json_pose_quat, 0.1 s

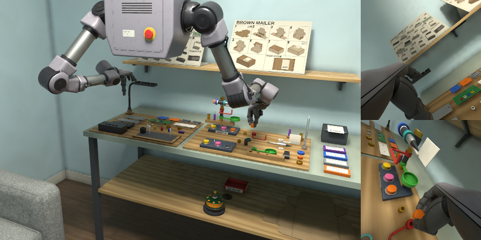R 528 -350 857, 0 -1 -100, 77 64 -1, 21, tips 15 28 124, 22 63 126, 5 65 125, -12 42 56, -28 39 52. L 340 310 1030, 50 0 -86, -86 0 -50, 96, tips 15 12 123, 26 -105 124, 5 -106 125, -16 -106 122, -40 -102 103. Base. Camera -1104 -601 1377, 88 37 -30, 39 -92 2
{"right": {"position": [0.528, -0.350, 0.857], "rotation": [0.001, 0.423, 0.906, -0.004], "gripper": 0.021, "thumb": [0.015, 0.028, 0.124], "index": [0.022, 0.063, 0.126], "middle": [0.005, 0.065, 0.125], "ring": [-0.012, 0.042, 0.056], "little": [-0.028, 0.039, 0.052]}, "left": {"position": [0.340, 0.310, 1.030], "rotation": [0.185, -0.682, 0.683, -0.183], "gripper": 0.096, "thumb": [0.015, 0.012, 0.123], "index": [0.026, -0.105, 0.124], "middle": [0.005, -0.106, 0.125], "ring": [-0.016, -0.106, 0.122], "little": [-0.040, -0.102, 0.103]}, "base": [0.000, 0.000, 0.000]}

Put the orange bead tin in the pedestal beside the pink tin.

{"right": {"position": [0.472, -0.336, 0.861], "rotation": [-0.002, 0.422, 0.907, -0.002], "gripper": 0.006, "thumb": [0.017, 0.040, 0.121], "index": [0.021, 0.056, 0.124], "middle": [0.005, 0.060, 0.124], "ring": [-0.012, 0.043, 0.056], "little": [-0.027, 0.040, 0.051]}, "left": {"position": [0.339, 0.310, 1.030]}}
